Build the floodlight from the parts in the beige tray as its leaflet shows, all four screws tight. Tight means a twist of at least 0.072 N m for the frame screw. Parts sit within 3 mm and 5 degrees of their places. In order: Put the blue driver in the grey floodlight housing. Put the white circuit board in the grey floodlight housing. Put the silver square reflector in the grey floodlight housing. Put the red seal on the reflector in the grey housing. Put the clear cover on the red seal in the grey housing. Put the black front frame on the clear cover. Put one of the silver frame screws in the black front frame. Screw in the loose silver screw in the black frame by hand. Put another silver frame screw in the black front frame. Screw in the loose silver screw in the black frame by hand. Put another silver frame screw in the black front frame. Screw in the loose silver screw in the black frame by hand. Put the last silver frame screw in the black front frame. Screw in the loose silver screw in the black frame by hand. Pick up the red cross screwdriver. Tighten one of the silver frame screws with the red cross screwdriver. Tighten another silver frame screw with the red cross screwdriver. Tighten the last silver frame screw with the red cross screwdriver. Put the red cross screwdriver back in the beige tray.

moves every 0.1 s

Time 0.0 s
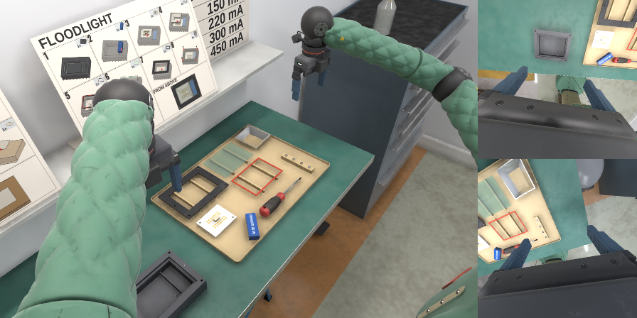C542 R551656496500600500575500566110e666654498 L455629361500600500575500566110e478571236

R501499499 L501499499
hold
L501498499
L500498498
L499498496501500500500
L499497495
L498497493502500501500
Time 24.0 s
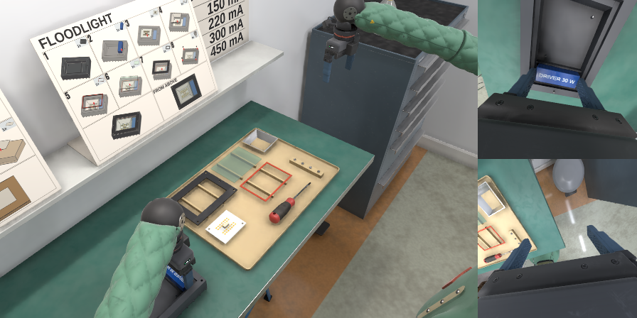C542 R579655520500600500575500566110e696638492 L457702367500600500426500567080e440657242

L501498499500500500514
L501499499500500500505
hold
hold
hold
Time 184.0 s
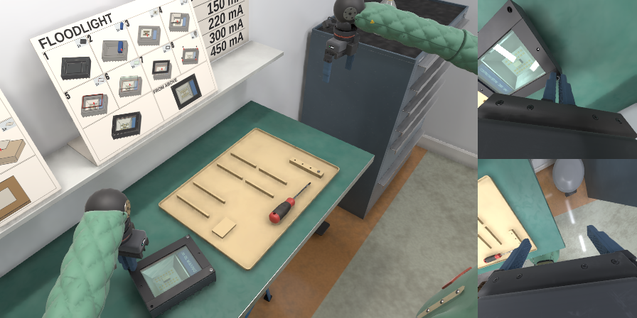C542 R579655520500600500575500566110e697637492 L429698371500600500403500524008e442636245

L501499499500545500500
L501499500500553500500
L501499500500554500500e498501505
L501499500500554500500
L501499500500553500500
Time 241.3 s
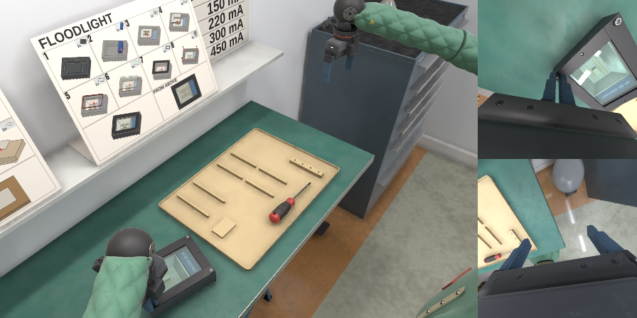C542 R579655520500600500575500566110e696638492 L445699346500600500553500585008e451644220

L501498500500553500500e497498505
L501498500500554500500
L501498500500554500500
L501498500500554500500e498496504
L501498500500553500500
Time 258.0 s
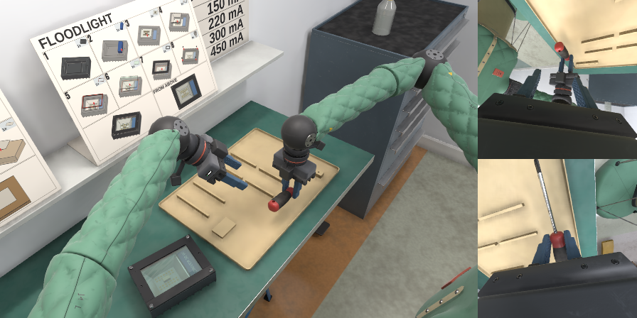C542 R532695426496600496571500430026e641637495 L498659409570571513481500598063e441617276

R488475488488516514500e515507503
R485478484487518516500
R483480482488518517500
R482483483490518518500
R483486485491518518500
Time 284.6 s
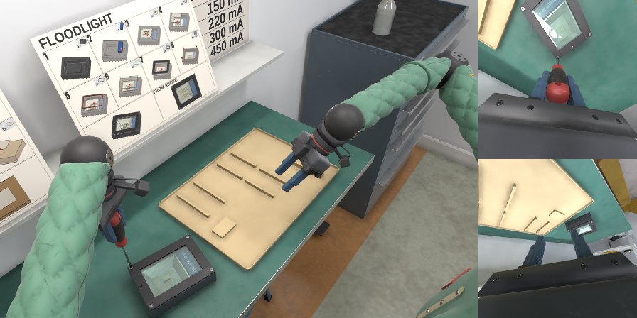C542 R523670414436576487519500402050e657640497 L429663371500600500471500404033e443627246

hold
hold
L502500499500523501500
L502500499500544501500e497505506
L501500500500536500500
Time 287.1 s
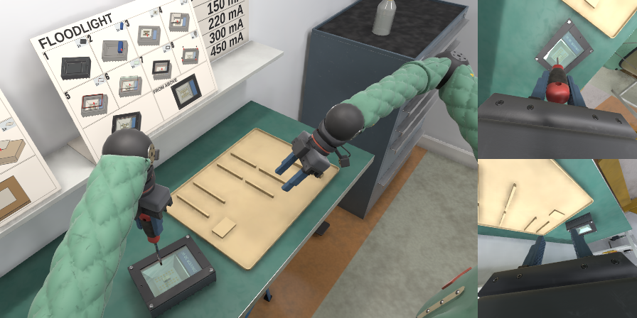C542 R523670414436576487519500402050e657640497 L449659370500600500594500467033e446620244

L521498499500450500500e502491503
L521498499500450500500e502490503
L521497499500450500500e502490503
L521498498500450500500e502491504
L521498498500450500500e503490504
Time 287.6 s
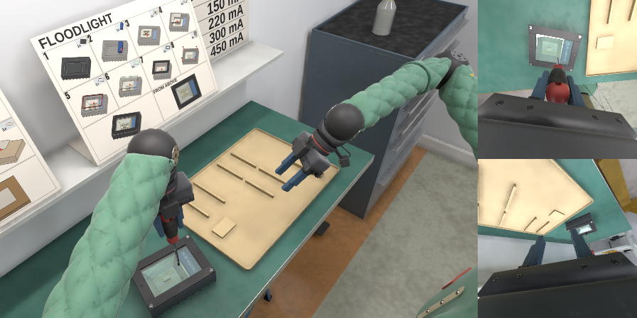C542 R523670414436576487519500402050e657640497 L460659369500600500582500558033e448615244

L520499499500450499500e503489504
L520499499500450500500e503488504
L520500499500451500500e503488505
L521501499500451500500e503488505
L520501499500451500500e504487505
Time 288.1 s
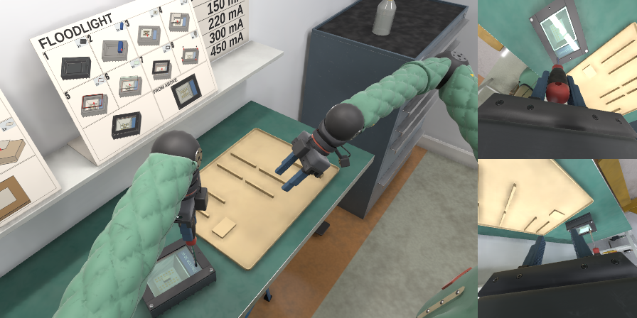C542 R523670414436576487519500402050e657640497 L470660368500600500501500600033e450608244

L519501499500453500500e504488505
L517502499500458500500e503489505
L513501499500471500500e502492505
L508500499500483500500e501495505
L504499499500492500500
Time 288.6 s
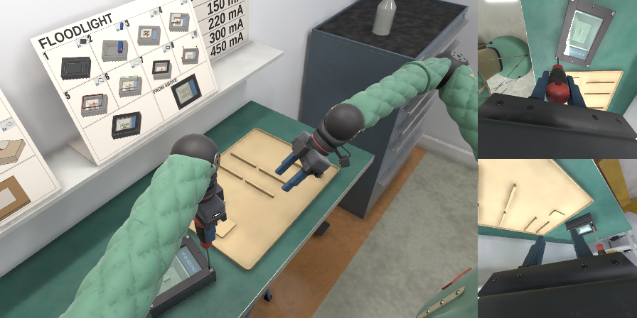C542 R523670414436576487519500402050e657640497 L478661368500600500440500580033e453603244

L502498500
hold
hold
hold
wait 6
L502499501500490500500
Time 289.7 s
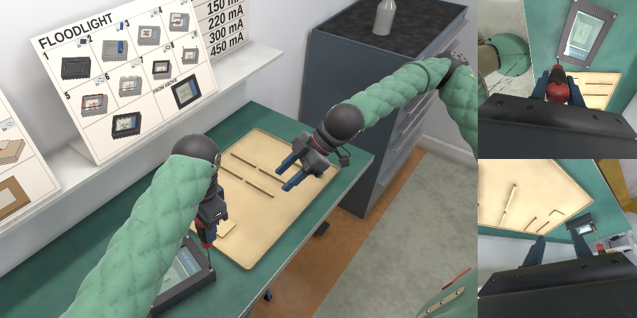C542 R523670414436576487519500402050e657640497 L478661368500600500437500578033e453603244

L502500502500481500500
L502501501500478501500
L502502500500480501500e501493505
L502502500500488500500
L502502500500500500500
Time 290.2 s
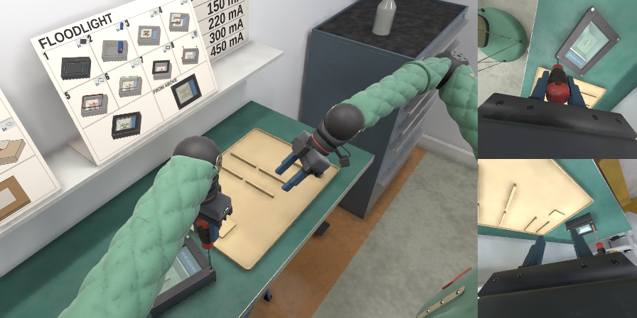C542 R523670414436576487519500402050e657640497 L478663368500600500416500555033e454601245

L501502500500523500500
L501501500500545500500e492512505
L500501500501554500500
L501501500501557500500e493513505
L501501500501557500500
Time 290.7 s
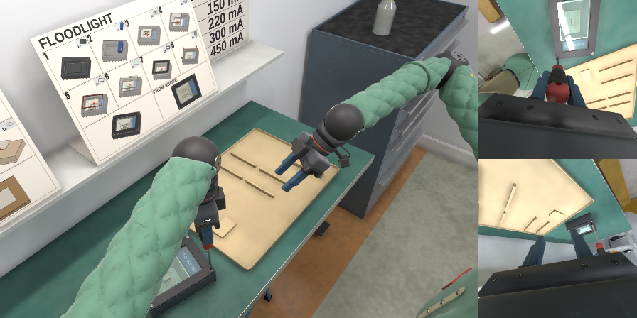C542 R523670413436576487519500402050e657640497 L478663368501600500488501599033e451606245

L501501500501557501500e493512505
L501501500501556500500
L501500500501557500500e494511505
L501500500501556500500
L501500500501556501500e495510506
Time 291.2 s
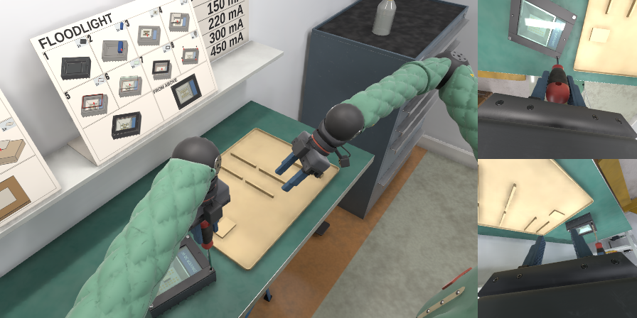C542 R523670414436576487519500402050e657640497 L478663368500600500580500560033e448613246

L501500500501557500500
L501500501500556500500e494510506
L501500501500555500500e495508506
L502500501501556500500
L502500500501555500500e495510504
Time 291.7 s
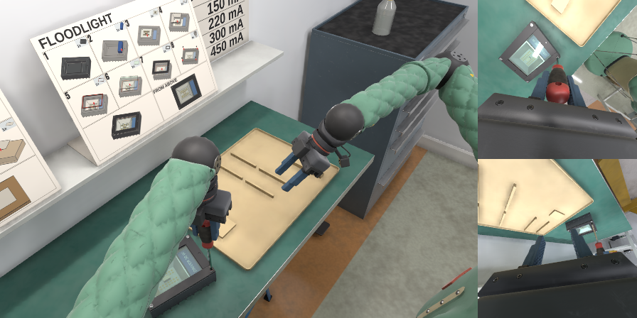C542 R523670414436576487519500402050e657640497 L478663368500600499591500459033e446618247

L502500500501557500500
L502500500501556500500e496508504
L502500500500556500500
L502500500500556500500e496508506
L501500500500556500500
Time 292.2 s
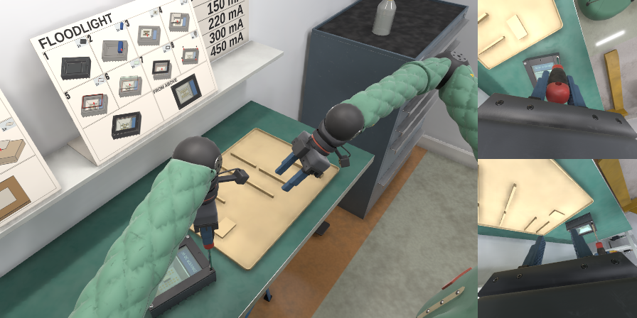C542 R523670414436576487519500402050e657640497 L478663368500600500509500400033e444622248

L501500500500551500500e496508505
L501500500500533500500
L502500500501511500500
hold
L501500500500501500500
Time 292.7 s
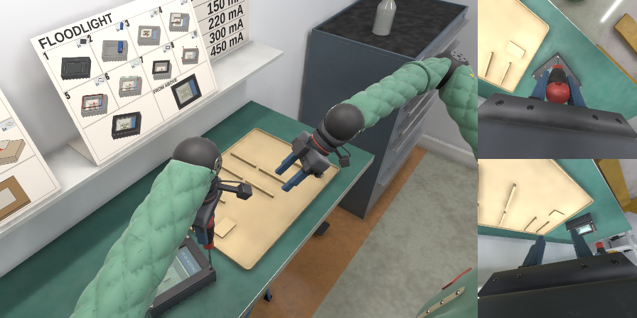C542 R523670413436576487519500402050e657640497 L478663368500600500470500405033e444624248

hold
L501500500500505500500
L502500499501524500500e499502503
L502500499501542500500
L502500500500533500500
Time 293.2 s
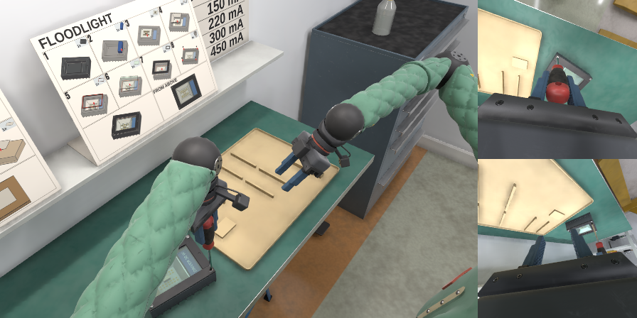C542 R523670413436576487519500402050e657640497 L478663368500600500436500423033e443625248

L501500500500515500500
hold
hold
L502500500500495501500
L502500500500489501500
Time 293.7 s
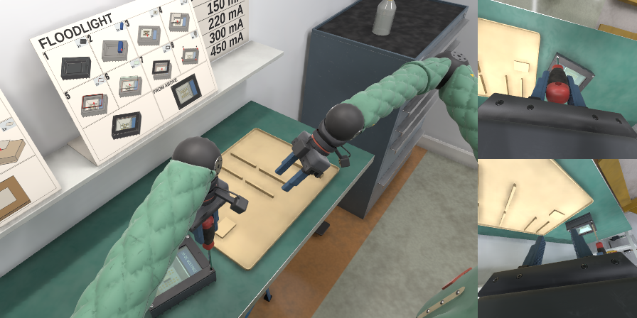C542 R523670413436576487519500402050e657640497 L478663368500600500436500423033e443625249

L501496500500491500500
L501492500500495500500
L501490500500493500500
L502490501500487501500e501492504
L504490504501476502500e502487508
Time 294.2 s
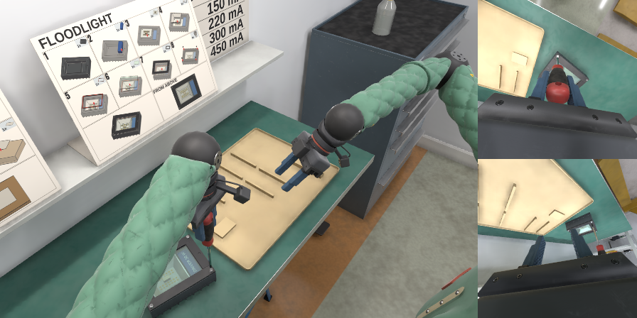C542 R523670413436576487519500402050e657640497 L478660369499600500453500412033e444623249

L507490508501466503500e501486513
L509493512501462504500e500484519
L510497515500462505500e500481525
L510497516500461506500e502477529
L511497516499461506500e502477531
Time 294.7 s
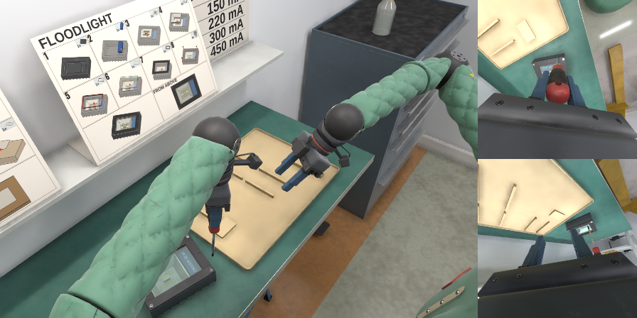C542 R523670414436576487519500402050e657640497 L482658376491600498524500403033e445613258

L512498515498461506500e503477534
L512499514497461506500e504477535
L512501514496460505500e506477536
L512502514496461504500e507478537
L512502513494462504500e507480537
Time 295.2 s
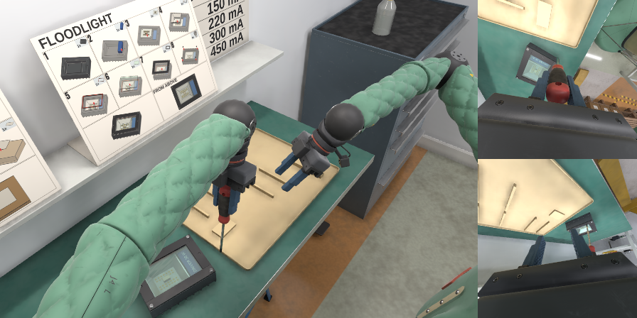C542 R523670414436576487519500402050e657640497 L488659384489598482584499445033e448600275

L512502510493463504500e508482536
L512503510492463503500e508485535
L512504510491463502500e507488534
L513505511491463501500e506492531
L514506511491463500500e505495527
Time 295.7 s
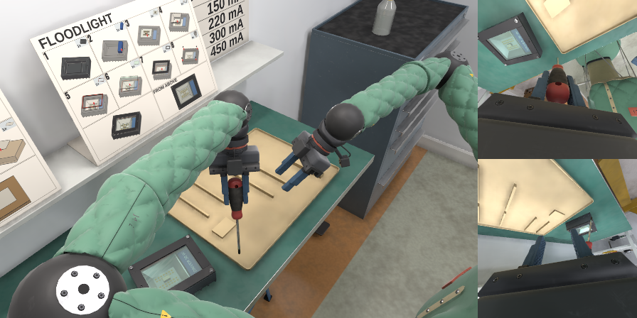C542 R523670414436576487519500402050e657640497 L495662390505593462599500513033e453591291

L514506512492464498500e503498523
L514506513492463496500e501500519
L514506513493464495500e495511513
L514507514493463495500e485528506
L513507514494463493500e478541500
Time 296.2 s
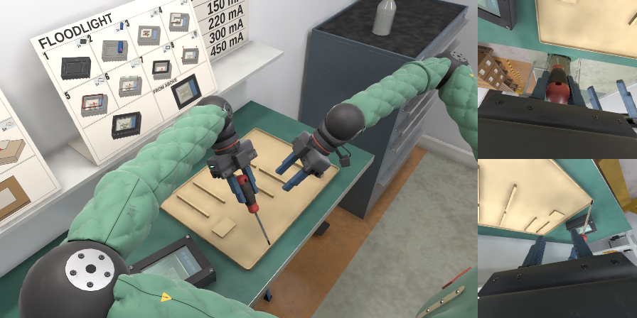C542 R523670414436576487519500402050e657640497 L503667398539585464566501575033e452594297

L513507515495463492500e475547494
L514507516497463492500e479543489
L514506518498462491500e483539485
L513505518499463491500e487532482
L511505517500466491500e488531481
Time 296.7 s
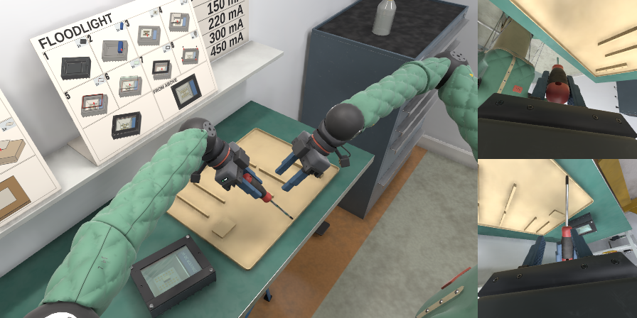C542 R523670414436576487519500402050e657640497 L510671408566575498503500600033e442613289

L509504513501473493500e491526485
L505501508501484496500
L503500504501492498500
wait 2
L501498500
hold
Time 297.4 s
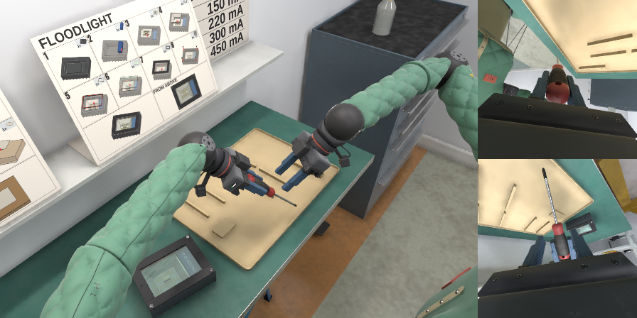C542 R523670414436576487519500402050e657640497 L511672411570571513481500598033e440619282

hold
R498503499
R493508498
R487514497e484508500
R484518496e481510500
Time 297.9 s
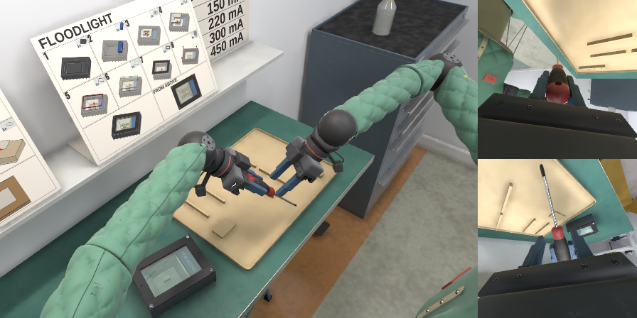C542 R518675413436576487519500402050e653641497 L511672411570571513481500598033e440619283

R487515496e484510500
R492510498
R497504499
hold
hold
R501498499500500500460
